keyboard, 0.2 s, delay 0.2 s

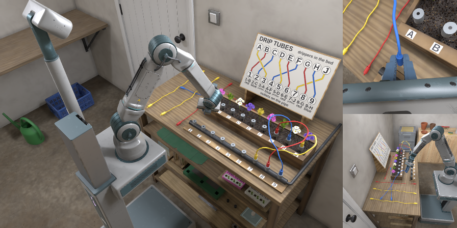R 86 1041 1147, -12 82 57, 96 23 -13, 12. Base. Camera 1149, -6 68 73, 100 9 0

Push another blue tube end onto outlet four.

> d18 r6 s51 i9 q5 l3 x12
